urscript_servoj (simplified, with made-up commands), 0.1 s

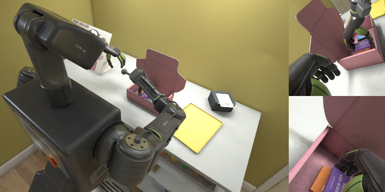R joints 66 -1 -78 73 29 -81 71, 552 97 860, 0 0 -100, 100 3 0, 65, tips 14 6 124, 21 86 125, 4 87 125, -13 87 122, -27 82 109. L joints 59 55 -44 73 108 -75 -57, 550 317 967, 9 -19 -98, -43 88 -21, 52, tips 15 -13 124, 21 -80 125, 4 -80 125, -13 -81 122, -27 -83 109. Torso joints 409. Base. Camera -123 -347 1565, 62 41 -67, 59 -80 7
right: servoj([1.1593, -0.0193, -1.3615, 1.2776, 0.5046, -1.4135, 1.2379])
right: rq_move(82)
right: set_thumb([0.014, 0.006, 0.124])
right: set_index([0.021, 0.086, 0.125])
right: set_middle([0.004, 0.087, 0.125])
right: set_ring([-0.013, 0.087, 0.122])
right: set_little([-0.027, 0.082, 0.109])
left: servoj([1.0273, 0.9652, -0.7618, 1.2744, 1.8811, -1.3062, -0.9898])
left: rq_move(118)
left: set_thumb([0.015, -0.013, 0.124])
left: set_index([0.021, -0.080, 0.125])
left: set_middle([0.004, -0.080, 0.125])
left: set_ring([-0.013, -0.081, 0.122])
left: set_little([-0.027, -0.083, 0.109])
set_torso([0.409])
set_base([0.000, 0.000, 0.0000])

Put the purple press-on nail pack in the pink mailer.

right: servoj([1.1546, -0.0180, -1.3631, 1.2799, 0.5005, -1.4117, 1.2406])
right: rq_move(83)
right: set_thumb([0.014, 0.005, 0.124])
right: set_index([0.021, 0.087, 0.125])
right: set_middle([0.004, 0.088, 0.125])
right: set_ring([-0.013, 0.088, 0.122])
right: set_little([-0.027, 0.083, 0.109])
left: set_ring([-0.012, -0.081, 0.122])
set_base([0.000, 0.000, -0.0001])
